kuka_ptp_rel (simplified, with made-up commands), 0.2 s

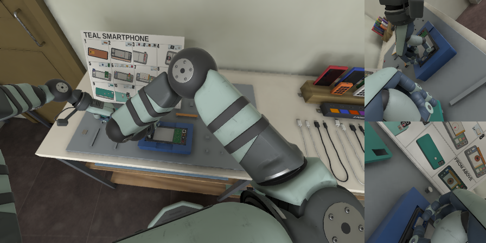R joints 110 -16 52 94 73 8 48, 476 -2 45, 0 0 -100, 86 -51 0, 5, tips 15 27 91, 16 51 92, 5 38 54, -8 36 48. L joints 114 10 0 70 -49 -47 -76, 533 140 87, 0 -1 -100, 21 98 -1, 0, tips 18 -37 67, 15 -41 105, 5 -36 62, -8 -33 56. Torso joints 761. Base. Head -18 57. Camera 122 -20 630, 51 -17 -84, -31 -95 0

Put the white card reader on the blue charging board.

R: GRIP(6.2)
R: SET_thumb({thumb_x 0.0, thumb_y -1.5, thumb_z 0.5})
R: SET_index({index_x -0.1, index_y 2.5, index_z 0.5})
L: GRIP(0.1)
